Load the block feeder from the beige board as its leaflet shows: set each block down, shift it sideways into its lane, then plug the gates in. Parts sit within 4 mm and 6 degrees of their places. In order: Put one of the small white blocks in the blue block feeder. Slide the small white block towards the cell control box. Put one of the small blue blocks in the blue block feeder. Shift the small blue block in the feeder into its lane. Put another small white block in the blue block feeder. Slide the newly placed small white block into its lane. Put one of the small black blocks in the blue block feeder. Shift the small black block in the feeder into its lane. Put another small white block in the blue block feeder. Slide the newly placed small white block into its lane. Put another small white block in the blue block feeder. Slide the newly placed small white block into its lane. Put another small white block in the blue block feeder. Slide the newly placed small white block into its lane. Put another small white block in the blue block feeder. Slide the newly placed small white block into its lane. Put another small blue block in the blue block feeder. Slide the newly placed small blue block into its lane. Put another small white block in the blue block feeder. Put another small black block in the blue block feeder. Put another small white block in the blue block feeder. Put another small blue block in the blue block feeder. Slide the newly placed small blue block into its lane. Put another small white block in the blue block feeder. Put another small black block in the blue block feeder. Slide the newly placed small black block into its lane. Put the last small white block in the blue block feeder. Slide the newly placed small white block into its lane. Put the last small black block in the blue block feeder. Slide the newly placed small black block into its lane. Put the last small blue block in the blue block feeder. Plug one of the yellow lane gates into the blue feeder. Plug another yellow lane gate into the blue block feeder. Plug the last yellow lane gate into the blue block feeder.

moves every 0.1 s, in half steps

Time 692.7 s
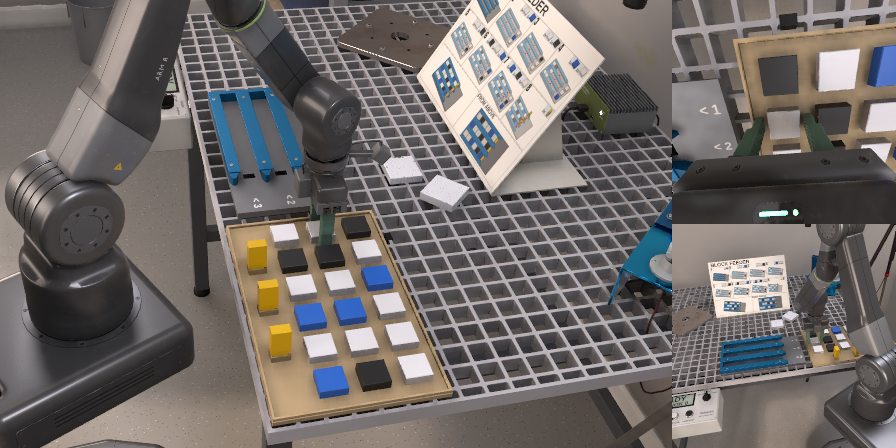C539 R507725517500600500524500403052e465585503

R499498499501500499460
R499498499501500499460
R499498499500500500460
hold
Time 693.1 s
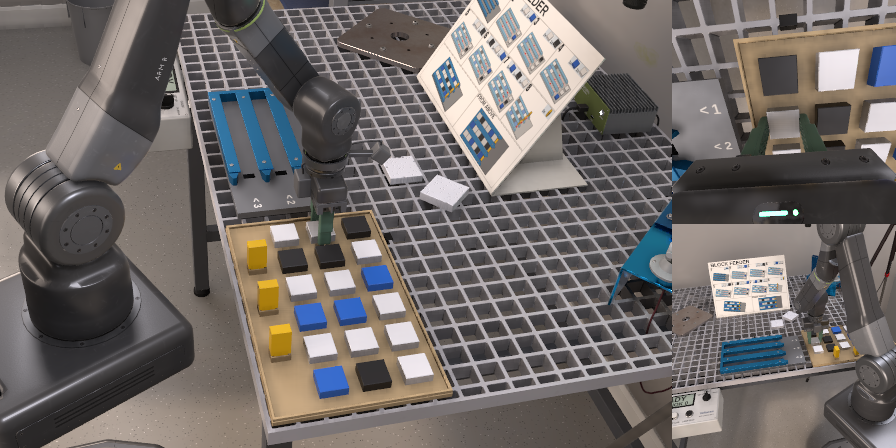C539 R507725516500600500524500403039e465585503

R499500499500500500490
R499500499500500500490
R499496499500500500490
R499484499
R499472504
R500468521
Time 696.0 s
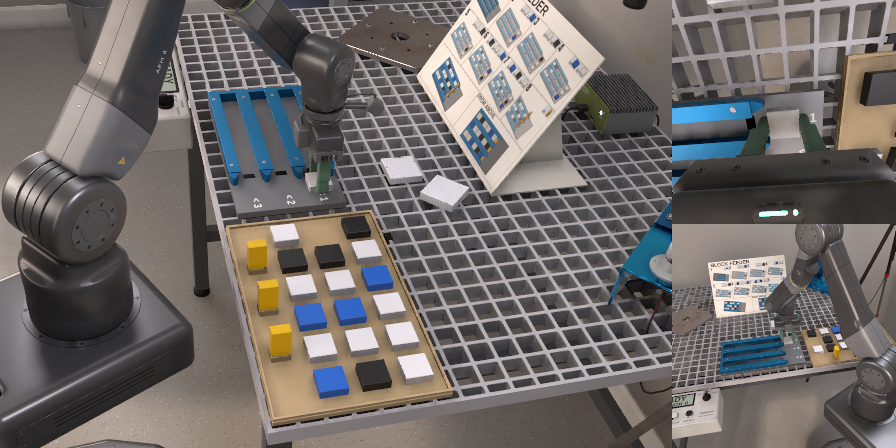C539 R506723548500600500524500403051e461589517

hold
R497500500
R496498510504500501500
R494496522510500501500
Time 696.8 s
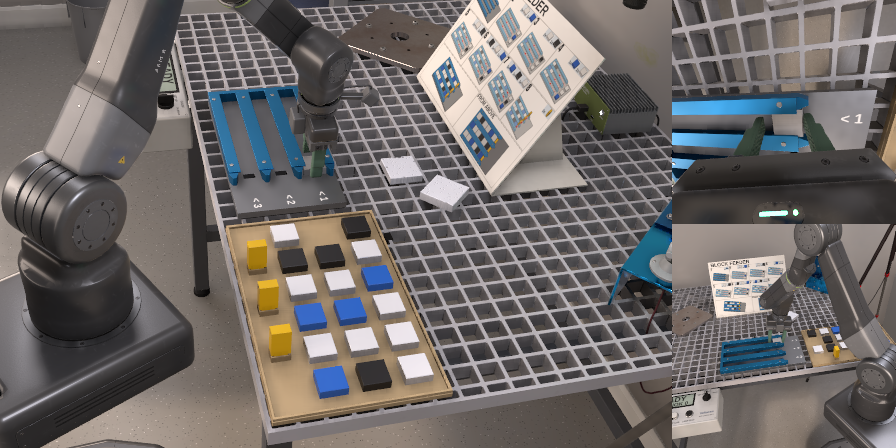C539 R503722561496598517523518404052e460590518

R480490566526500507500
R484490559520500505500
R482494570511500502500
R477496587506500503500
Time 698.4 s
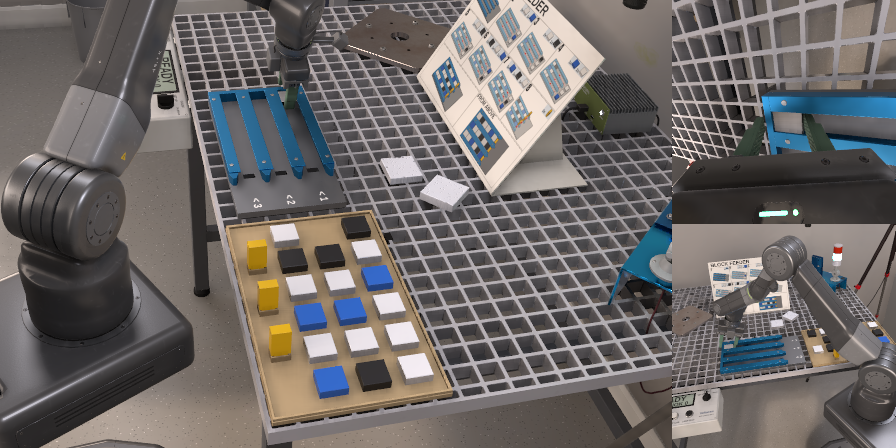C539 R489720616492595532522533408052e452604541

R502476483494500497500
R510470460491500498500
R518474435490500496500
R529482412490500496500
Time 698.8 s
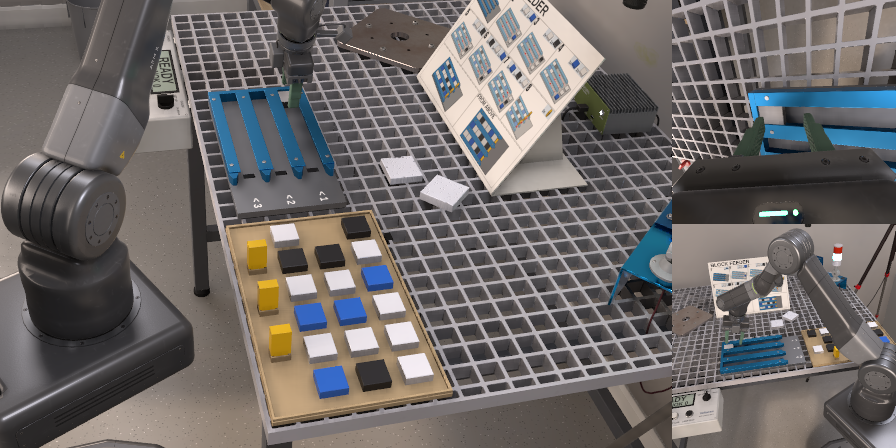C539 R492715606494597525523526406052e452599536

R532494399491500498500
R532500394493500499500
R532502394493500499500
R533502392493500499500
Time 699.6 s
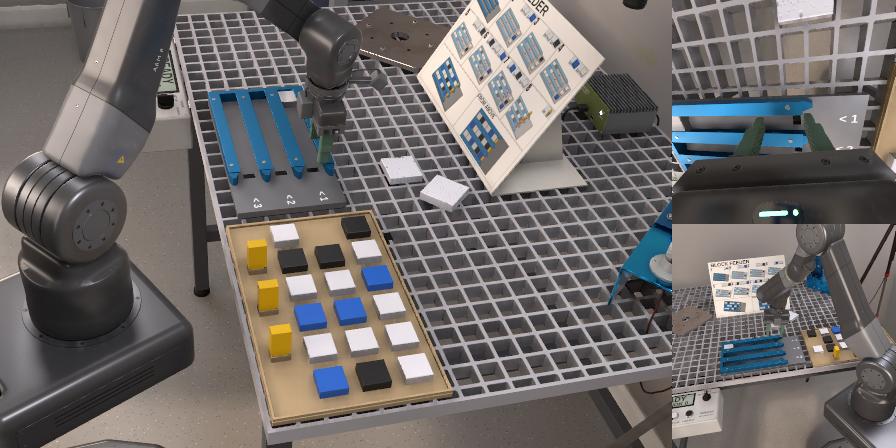C539 R506716561496599515524516404052e459588517

R532502394494500497500
R532502394494500497500
R534502395491500498500
R534502395491500498500
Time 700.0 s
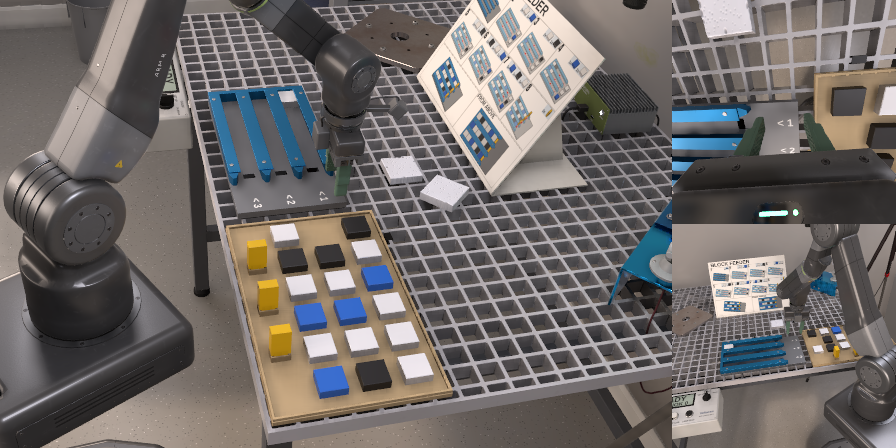C539 R513716538497599511524511403052e463585507

R532502394493500499500
R531500395493500499500
R532500397491500498500
R534502395491500498500
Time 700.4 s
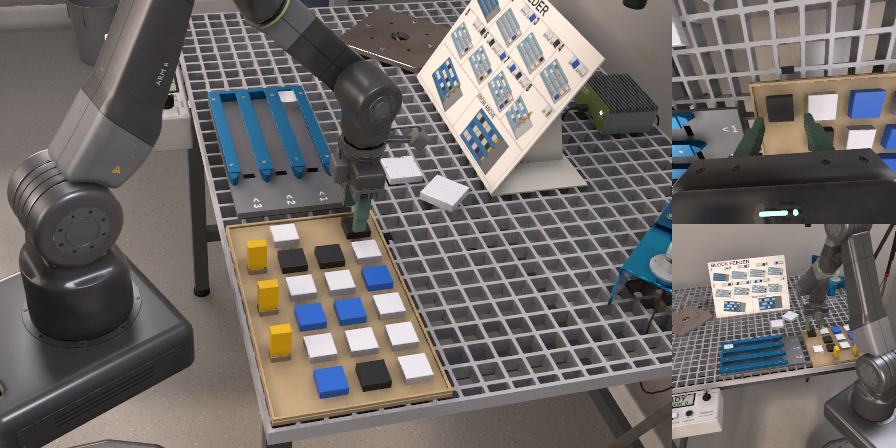C539 R521717515498600506524506403052e467584498

R531502395494500497500
R531502398494500497500
R530502405491500498500
R522502428
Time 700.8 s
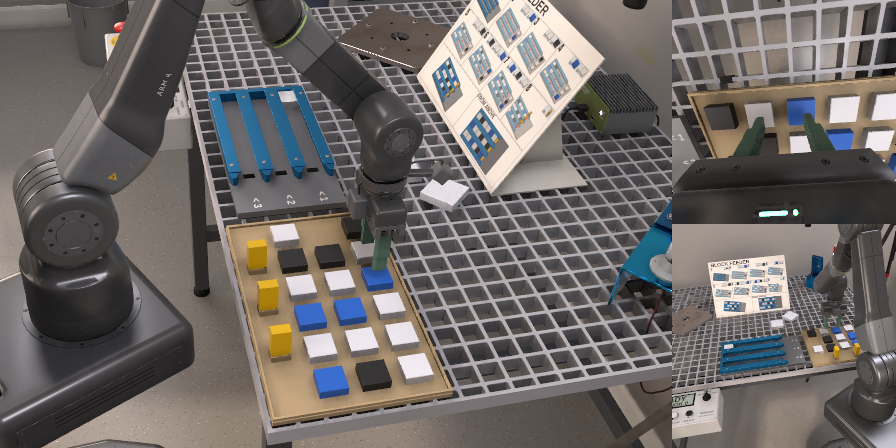C539 R527718494499600501524501403052e472584489

R512500454496500499500
R506500478
hold
hold
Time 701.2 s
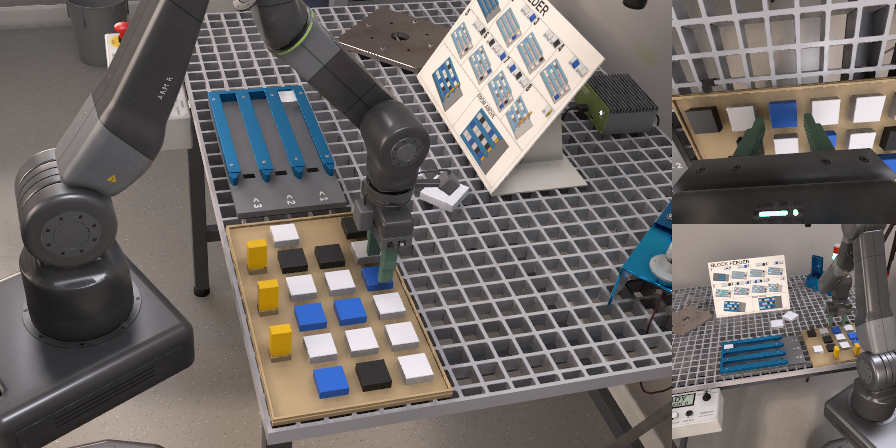C539 R529718490500600500524500403052e474585487

R497498500
R497500500
R497510500
R497522500
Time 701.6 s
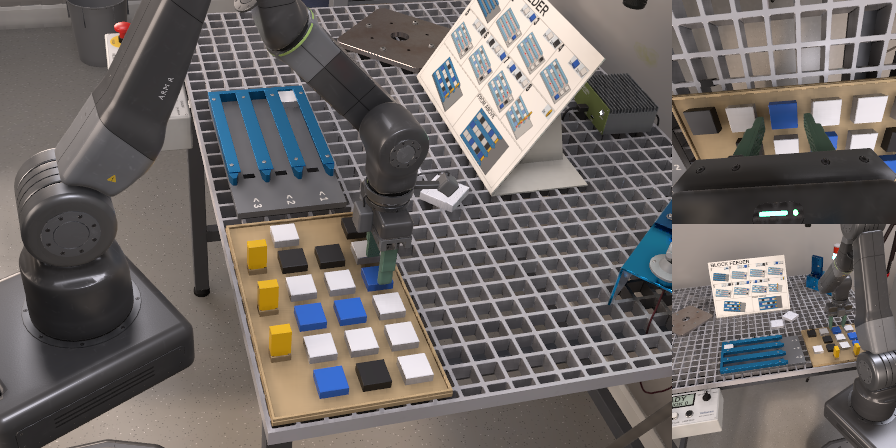C539 R529719490500600500524500403052e474585487

R497528500
R497528500
R497518500
R497510500
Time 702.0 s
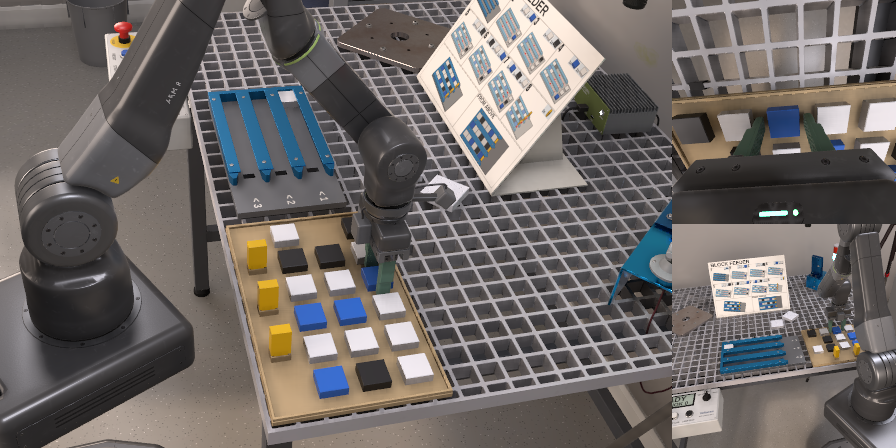C539 R529725490500600500524500403052e478588489

hold
hold
R500498500500502500460
R500498500500502500460
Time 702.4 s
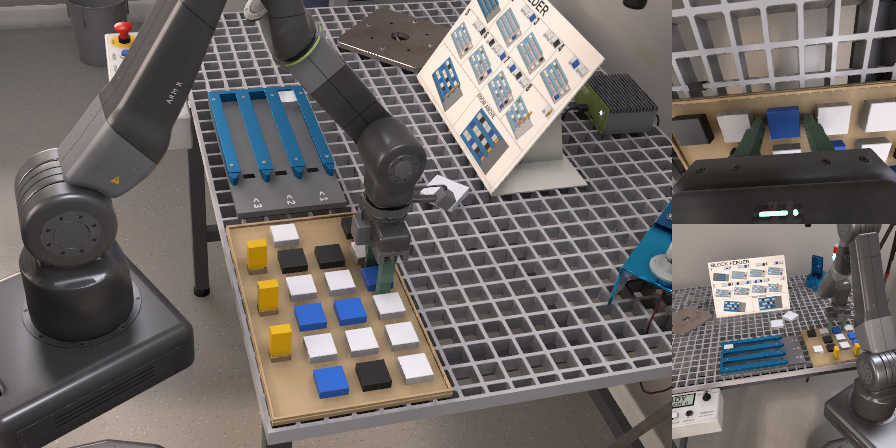C539 R529725490500600500524500403052e479588489

R499498499500500500460
hold
R497498500501500499460
hold
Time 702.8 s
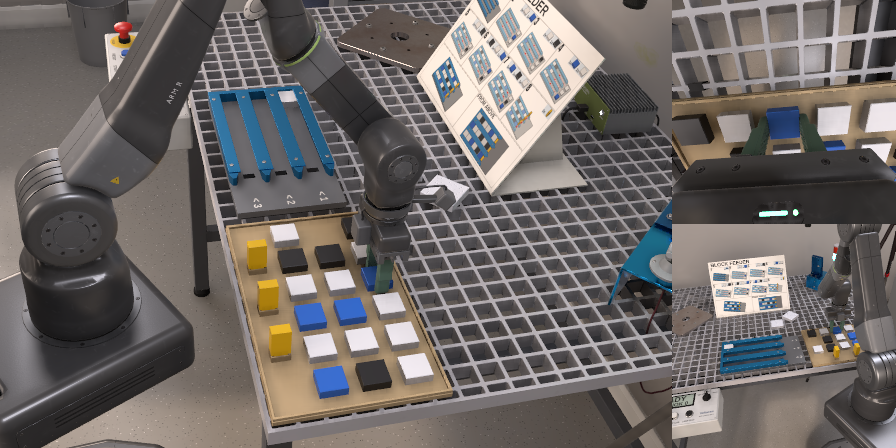C539 R529725490500600500524500403039e479588489

R497496500
R499484499
R496472502
R484468518
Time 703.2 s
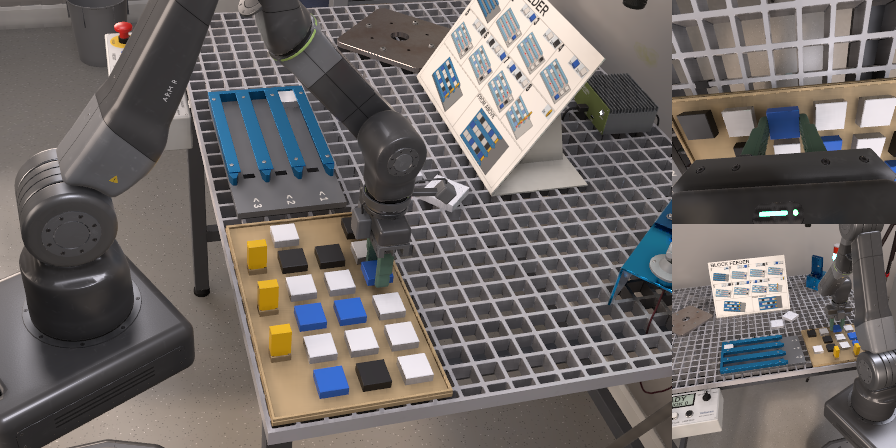C539 R528722490500600501524500403039e476586488

R471470538
R454480559
R441492576
R434498584
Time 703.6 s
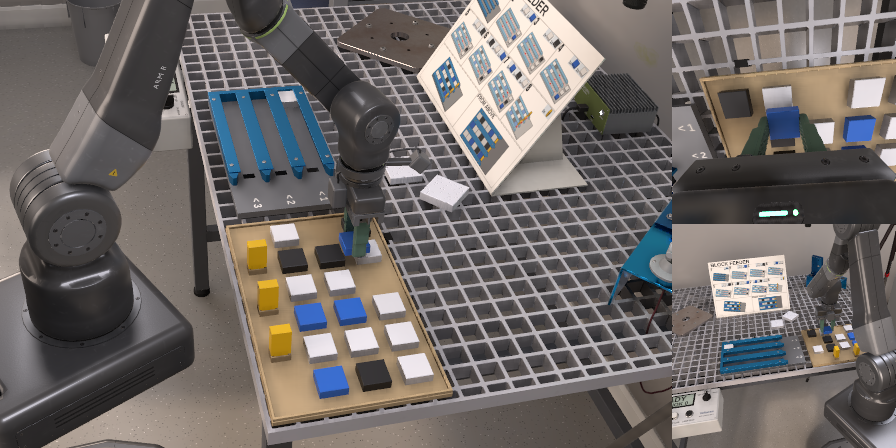C539 R520718502500600500524500403039e468583493

R434500584
R436500585
R436500585
R436498585
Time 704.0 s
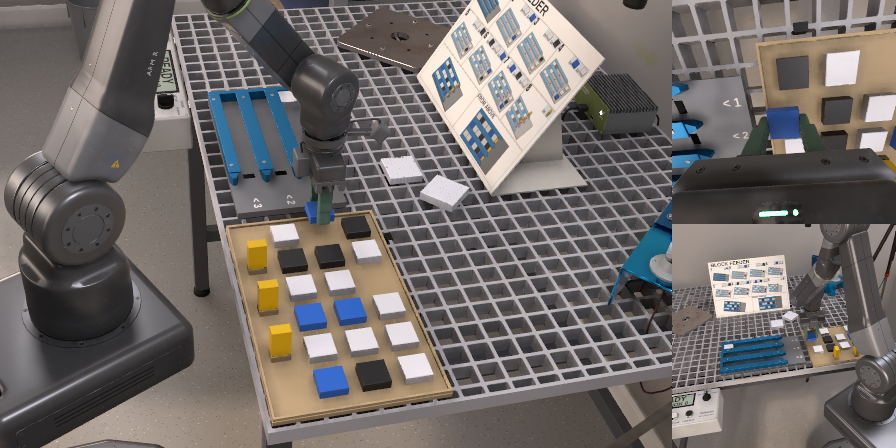C539 R504718523501600500524500403039e459582501

R436500585
R442506585
R451510580
R467512562
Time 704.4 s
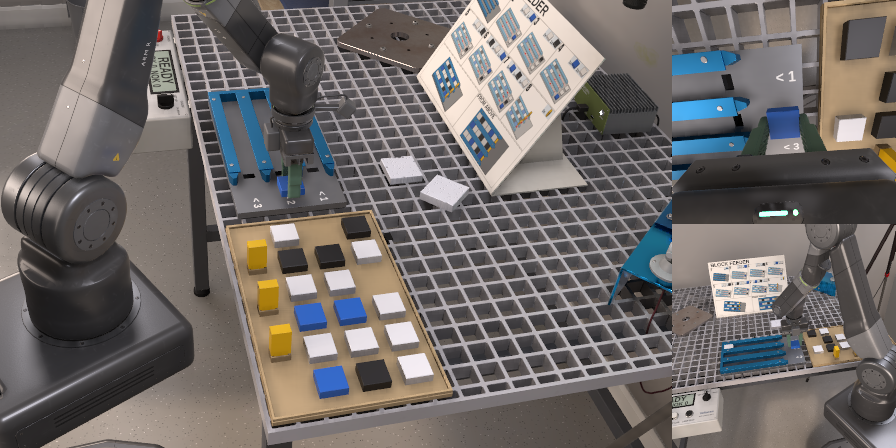C539 R494719539501600500524500403039e452583510

R485510540
R494506519
R497502506500500500500
hold
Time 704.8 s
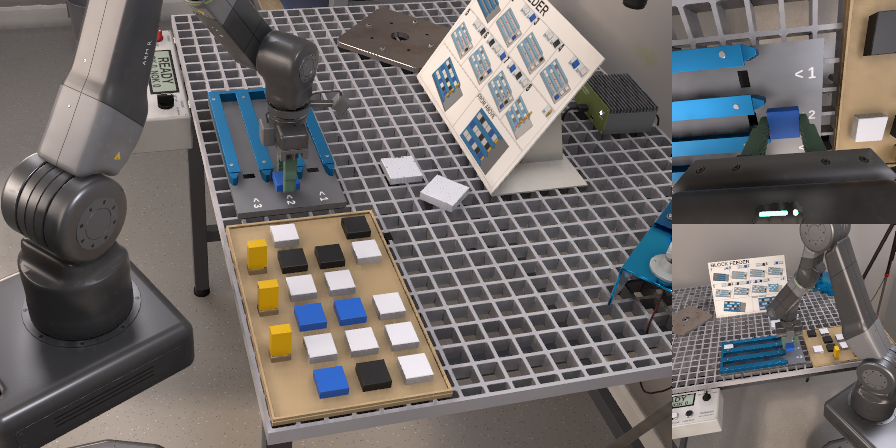C539 R492721545500600500524500403039e452584514

R500498497
hold
hold
R500498497
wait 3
R501506499
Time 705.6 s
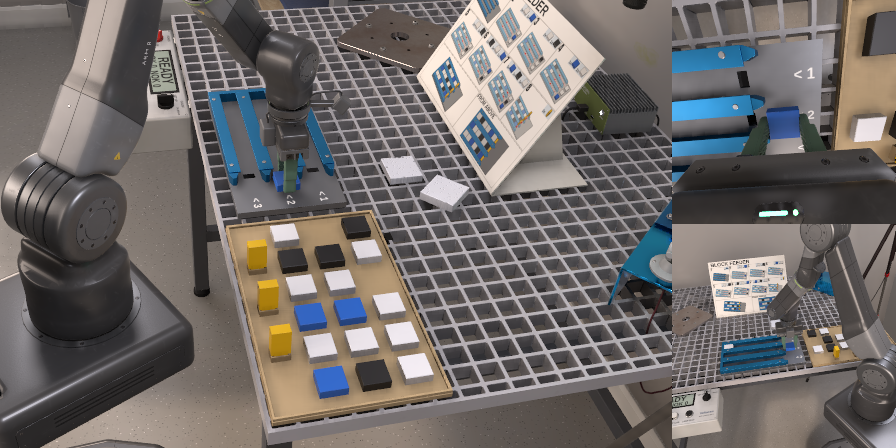C539 R492721544500600500524500403039e452584514

R501512499
R500512500
R499506499500500500513
R499502499
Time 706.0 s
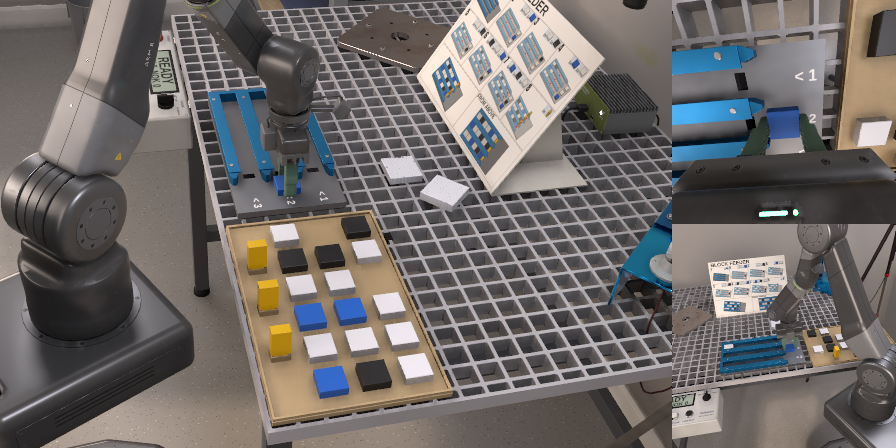C539 R492723545500600500524500403039e453585515

R499500499
hold
R497498500
R498498509504500501500
R494496522509500502500
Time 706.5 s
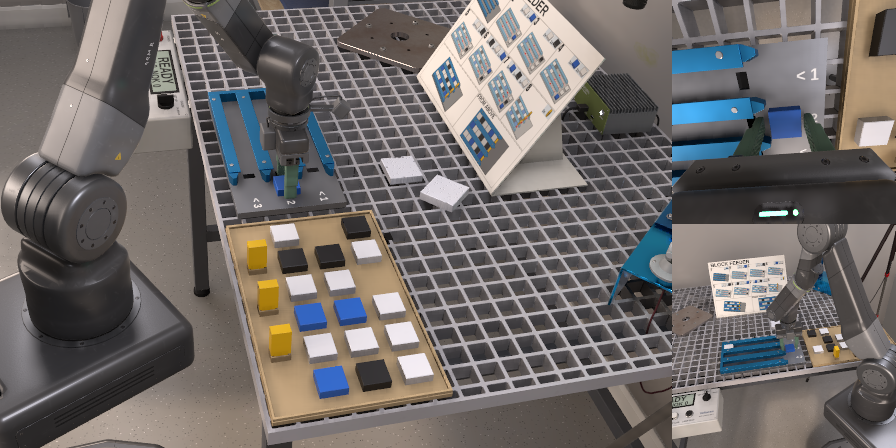C539 R492723546500600501524501403052e453586516

R489494542517500505500
R483492560524500506500
R481490572530500506500
R479488576531500507500
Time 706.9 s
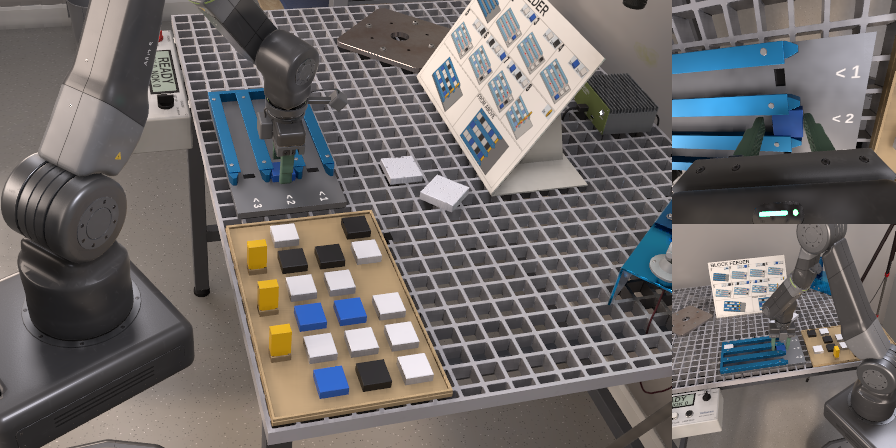C539 R489722558496598517523518404052e452585516

R483490569526500507500
R483492560519500506500
R481494572513500504500
R477496587
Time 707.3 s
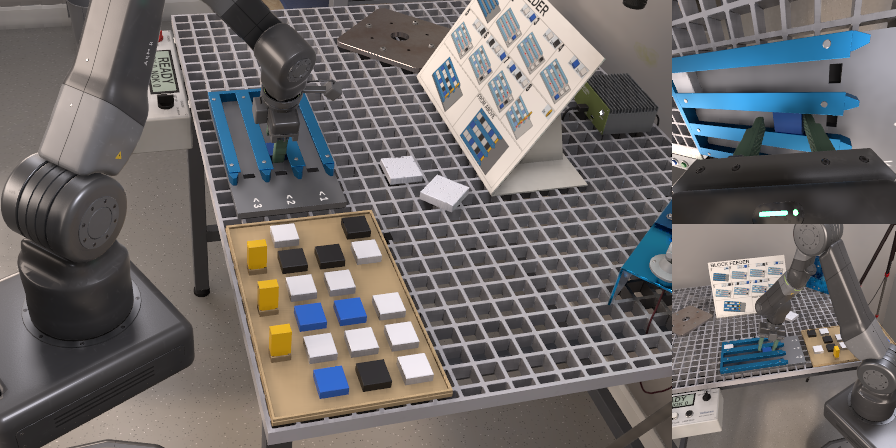C539 R485720573492595531522532408052e451587519

R475498596
R475500596
R475498596
R475498596
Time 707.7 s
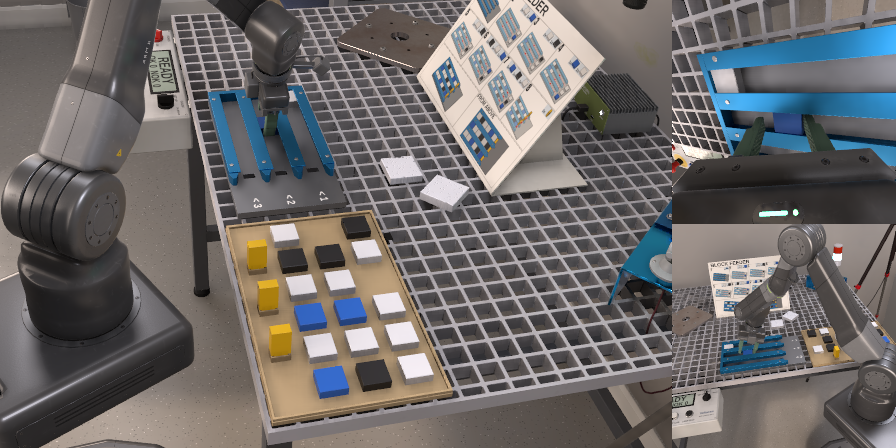C539 R480720595492595532522532408052e448592530

R477498587
R481498574
R485498552
R491498530
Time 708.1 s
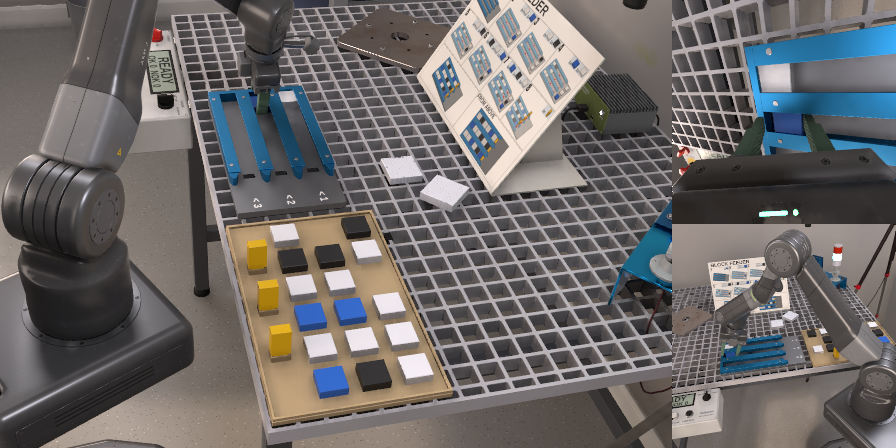C539 R475720611492595531522532408052e445598538

R498498511
hold
hold
R501486493499500499500
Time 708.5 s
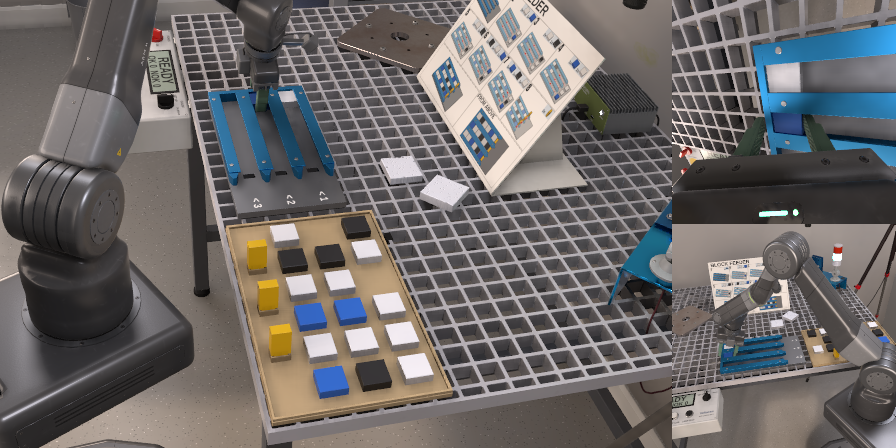C539 R475720613492595532522533408052e445599538

R505474483494500497500
R514470461491500498500
R523474440489500498500
R535484418489500498500
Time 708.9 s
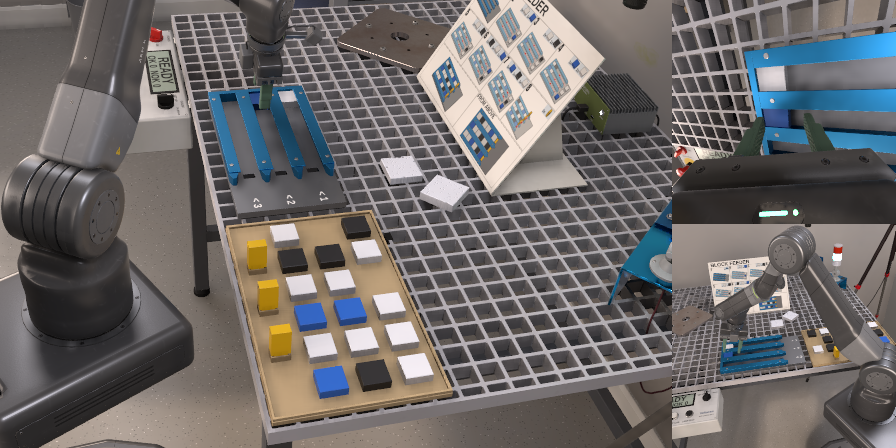C539 R478715605494596526523527406052e445594533

R541494405491500498500
R547500402493500499500
R547502402493500499500
R546504399491500498500
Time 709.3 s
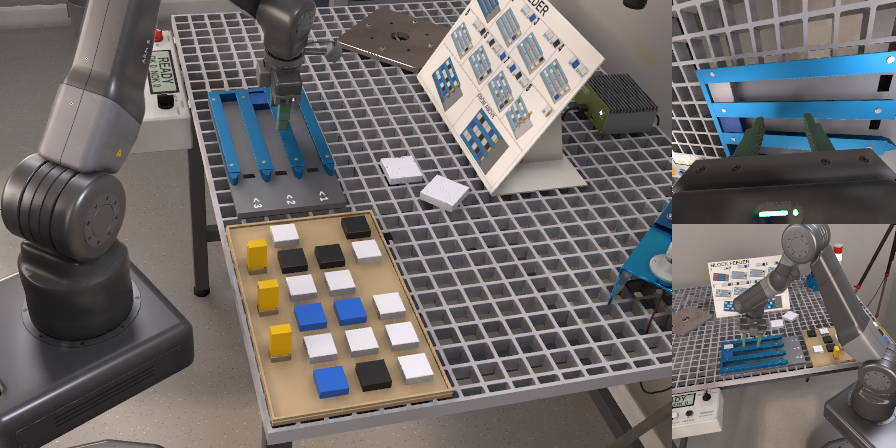C539 R488715585495598520523521405052e449590525

R546502399491500498500
R545502400491500498500
R545502400491500498500
R545502400491500498500
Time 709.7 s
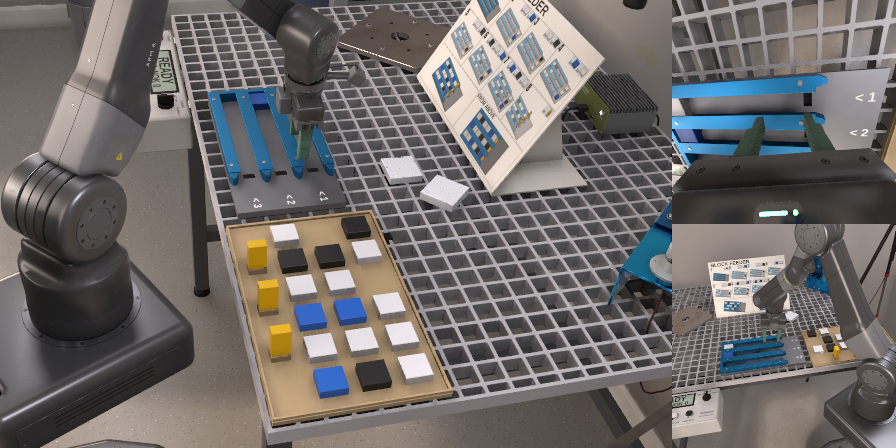C539 R498716563496599515523515404052e454586516

R545502400493500499500
R545502400493500499500
R545502400491500498500
R544502402493500496500
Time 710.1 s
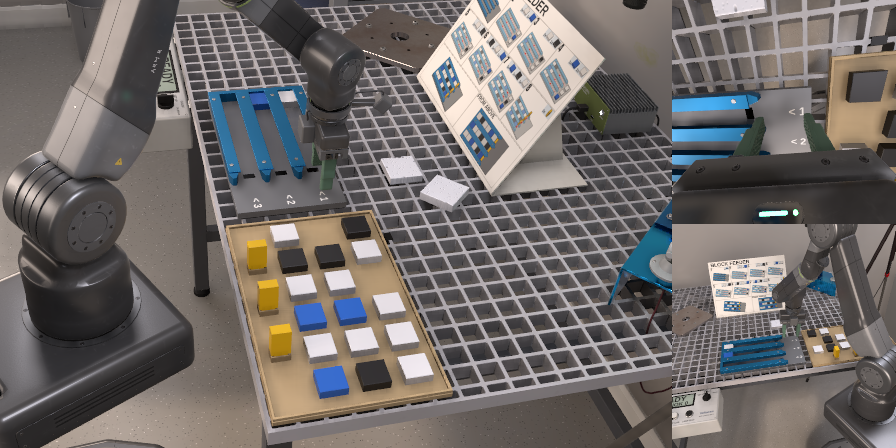C539 R508716542497600509524510403052e460585508

R544502402493500496500
R545502400491500498500
R545502400491500498500
R544502405491500498500
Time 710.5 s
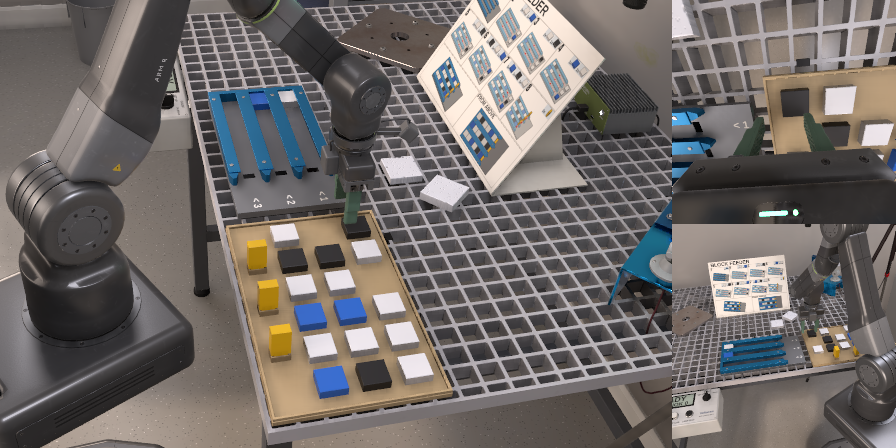C539 R518717520499600504524505403052e466584500

R540502412491500498500
R531502433
R521500457496500499500
R509498478
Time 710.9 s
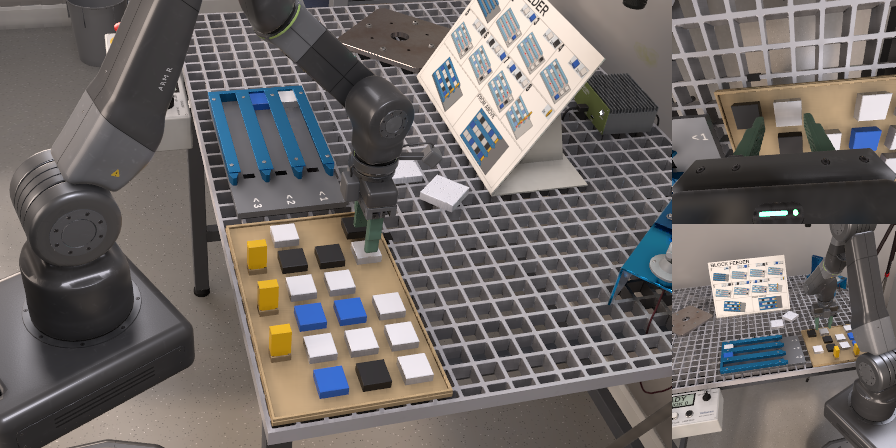C539 R524718506499600501524501403052e471585494

hold
hold
hold
hold
hold
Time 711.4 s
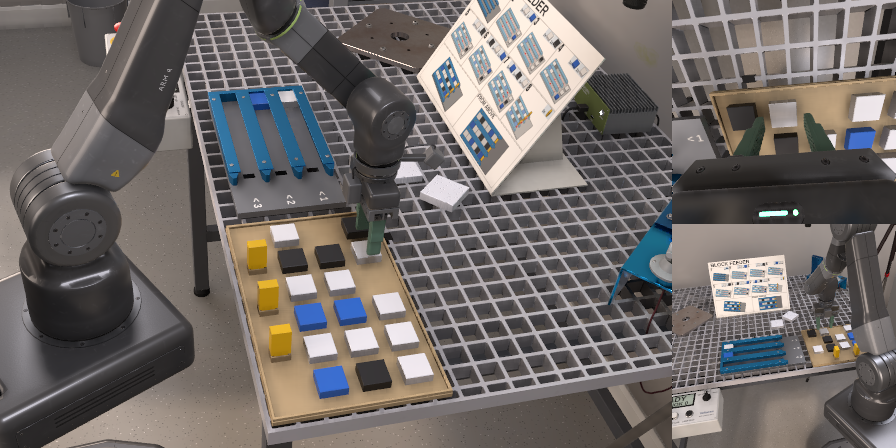C539 R525718505500600500524500403052e471585494

R497500503
hold
hold
hold
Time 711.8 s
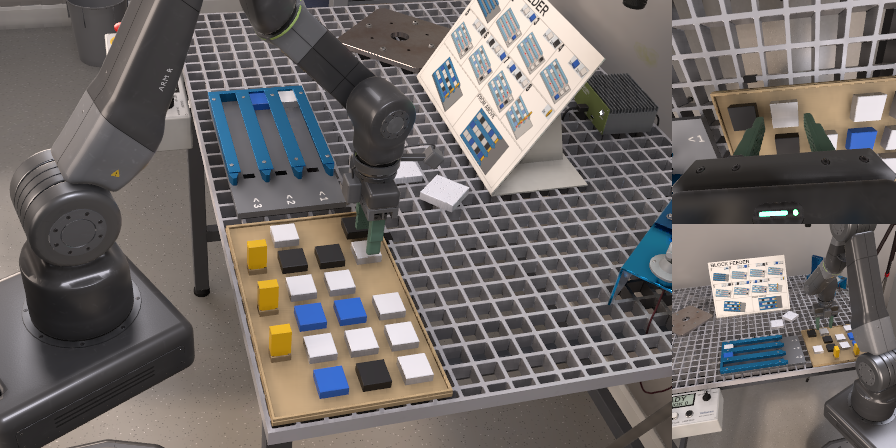C539 R525718505500600500524500403052e471585495

R499510499
R499524499
R499530499
R499526499
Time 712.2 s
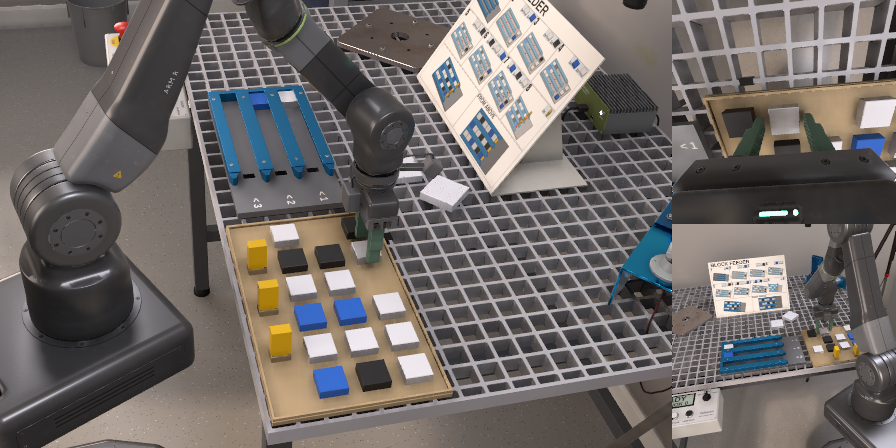C539 R525722505500600500524500403052e474587496

R497518497
R497510497
hold
hold
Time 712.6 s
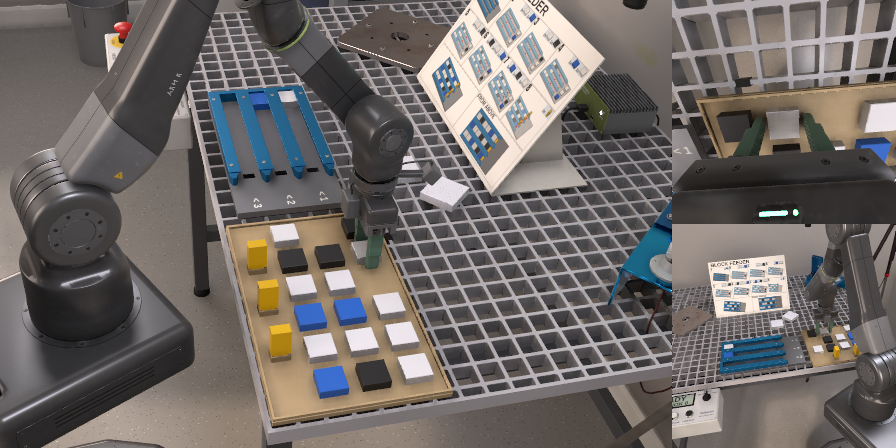C539 R525725505500600500524500403052e476588497

R497498500501500499460
R497498500501500499460
R497498500500500500460
hold
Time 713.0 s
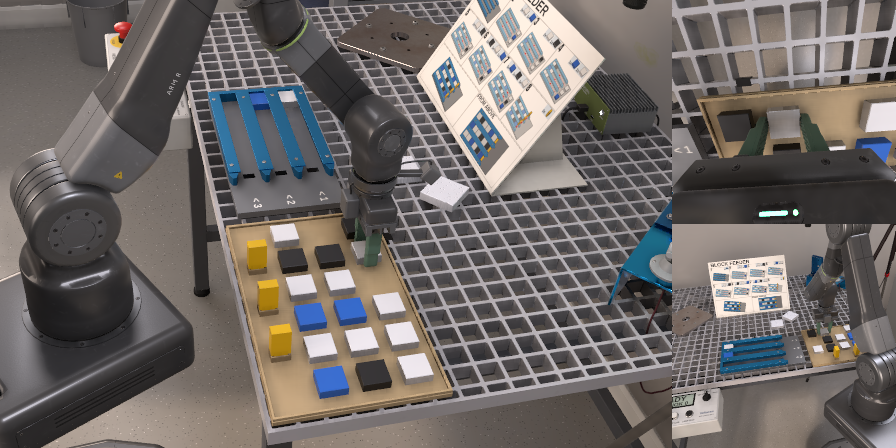C539 R525725505500600500524500403044e475588497

R500500500500500500460
R499500499500500500490
R499498499500500500490
R499486499500500500490
R496474502
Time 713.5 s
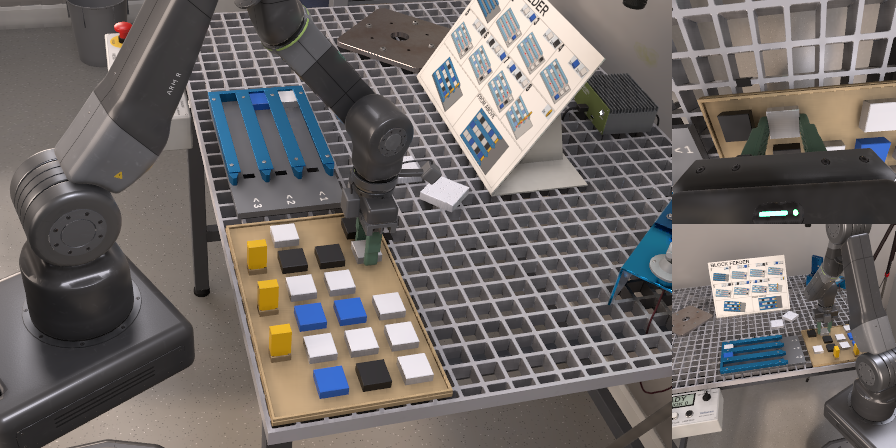C539 R525724505500600500524500403039e475588497

R482468508
R467470518
R445478534
R426490546
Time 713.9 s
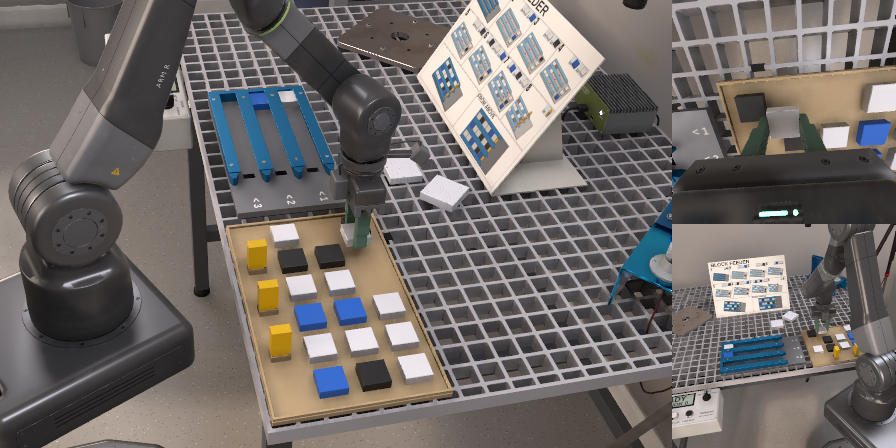C539 R518718509500600500524500403039e467583496

R415498552
R413498553
R415498552
R416500553
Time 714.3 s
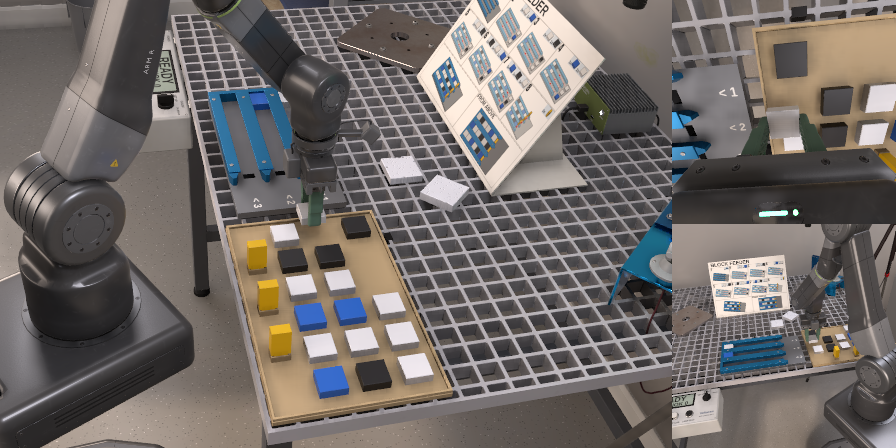C539 R500718521500600500524500403039e456580501

R416500553
R416500553
R428506558
R442512561
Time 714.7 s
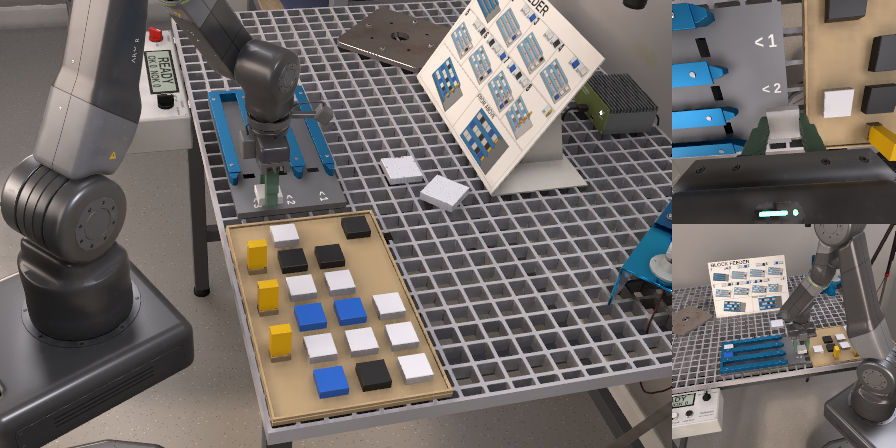C539 R483718533501600500524500403039e446579506

R464512551
R482510535
R494506516
hold
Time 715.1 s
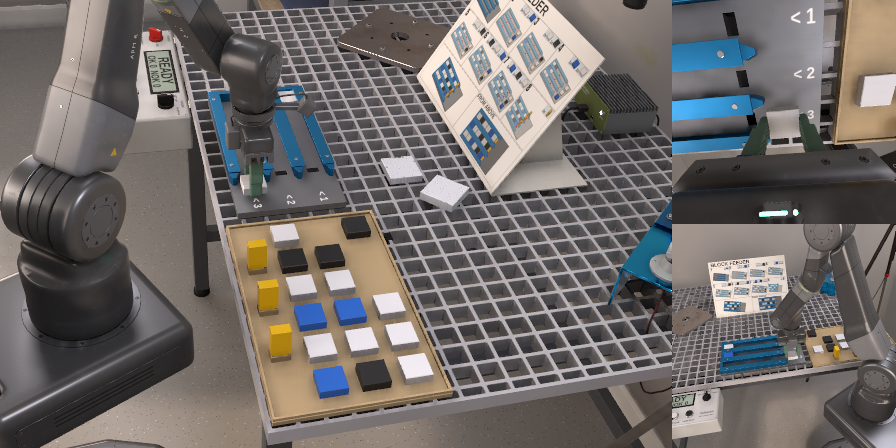C539 R478721541500600500524500403039e444581512

R500498500
hold
hold
R499506499
R500512500
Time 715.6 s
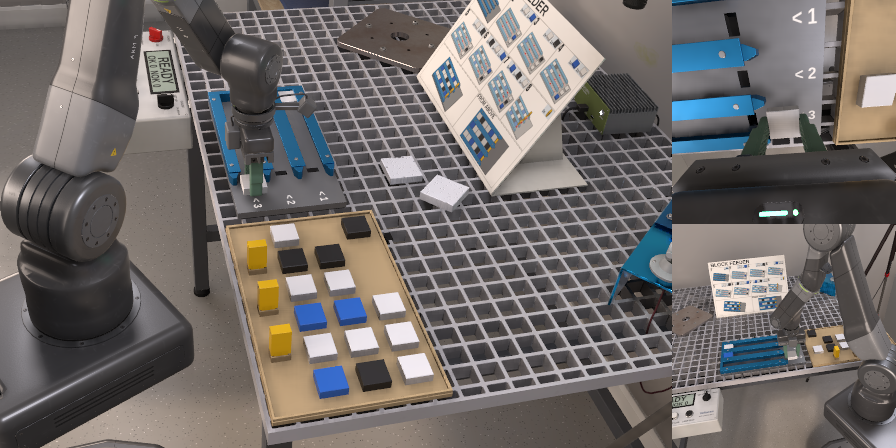C539 R478721541500600500524500403039e444581512

R500512500
R499506499500502500513
R500502497
hold
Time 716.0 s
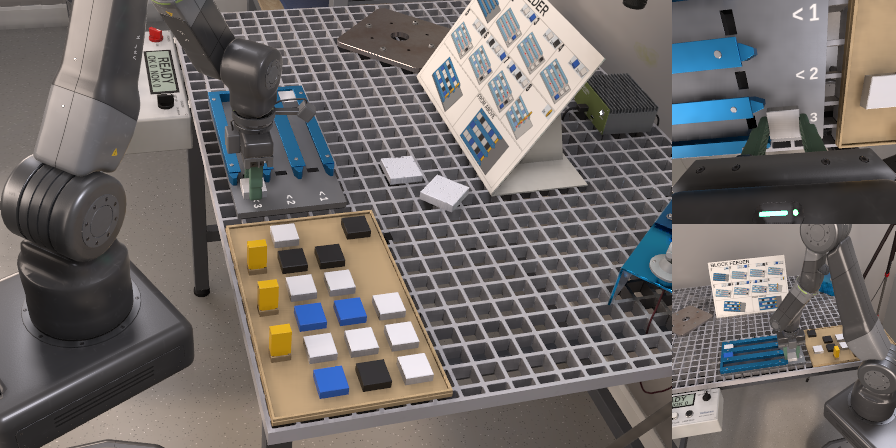C539 R478723541500600500523500403043e445582514

hold
R497500500
R496498510503500500500
R494496522510500501500
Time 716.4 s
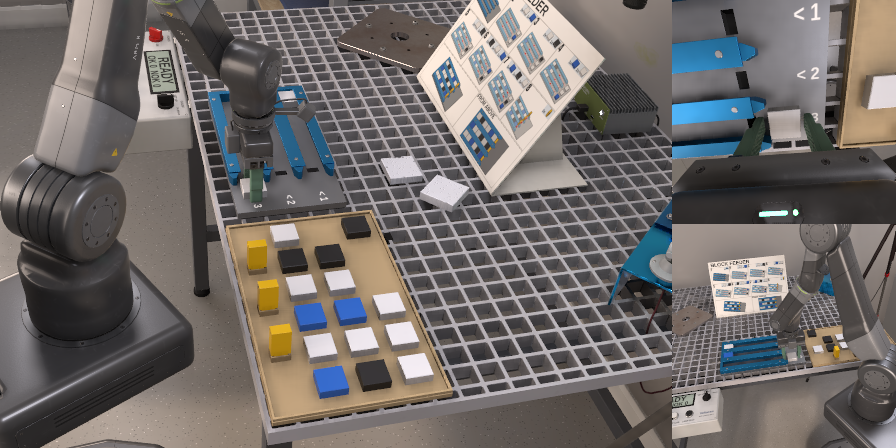C539 R477723542500600501523501403052e445582514

R489494542519498503500
R484492562524500506500
R482490573529500507500
R481488574530500509500
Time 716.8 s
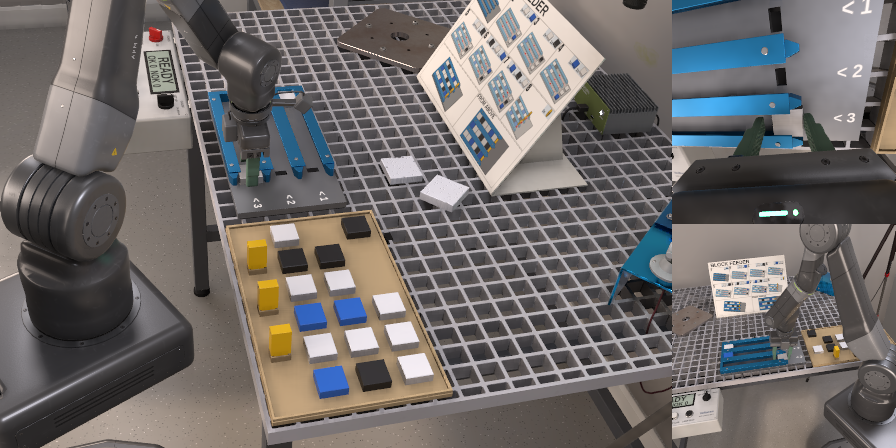C539 R475722553497599514523515404052e444582514

R482490567526500507500
R484492562520500505500
R482494570511500502500
R478496586
